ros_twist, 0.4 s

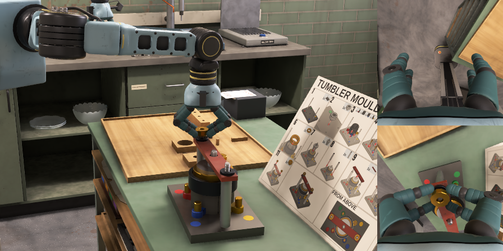R 246 -595 143, 0 0 -100, 72 -69 0, 17, tips 19 -17 110, 19 17 109, -19 17 109, -19 -17 109. L 453 114 247, 0 0 -100, 0 -100 0, 112, tips 19 66 131, 19 -66 131, -19 -66 131, -19 66 131. Base. Camera -579 -1435 576, 64 69 -32, 73 -68 1

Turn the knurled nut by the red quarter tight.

right_twist: {linear: {x: -0.001, y: -0.002, z: 0.001}, angular: {x: 0.00, y: 0.00, z: -0.48}}
right_gripper: {position: 0.006}
right_thumb: {thumb_x: 0.000, thumb_y: 0.001, thumb_z: 0.000}
right_index: {index_x: 0.000, index_y: 0.001, index_z: 0.001}
right_middle: {middle_x: 0.000, middle_y: 0.000, middle_z: 0.000}
right_ring: {ring_x: 0.000, ring_y: 0.000, ring_z: 0.000}
left_twist: {linear: {x: 0.000, y: 0.000, z: 0.000}, angular: {x: 0.00, y: 0.00, z: 0.00}}
left_gripper: {position: 0.112}
left_thumb: {thumb_x: 0.000, thumb_y: 0.000, thumb_z: 0.000}
left_index: {index_x: 0.000, index_y: 0.000, index_z: 0.000}
left_middle: {middle_x: 0.000, middle_y: 0.000, middle_z: 0.000}
left_ring: {ring_x: 0.000, ring_y: 0.000, ring_z: 0.000}
cmd_vel: {linear: {x: 0.000, y: 0.000}, angular: {z: 0.000}}
